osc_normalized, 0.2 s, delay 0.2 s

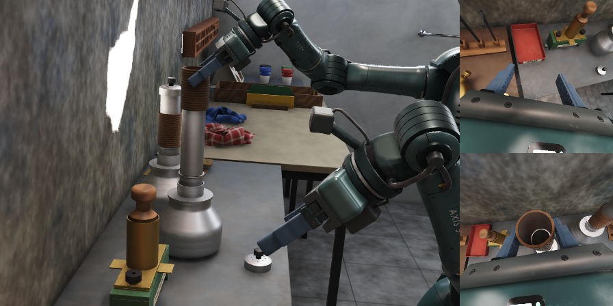R 662 -29 1206, 75 10 -66, 13 -99 -1, 59. L 484 495 1107, 66 -27 -70, -39 -92 0, 78. Base. Camera 527 1148 1393, 4 -96 -28, -100 -6 6

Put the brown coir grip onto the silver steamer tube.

[0.000, 0.000, -0.009, 0.000, 0.000, 0.000, 0.11, 0.000, 0.000, 0.000, 0.000, 0.000, 0.000, -0.42, 0.000, 0.000, 0.000]
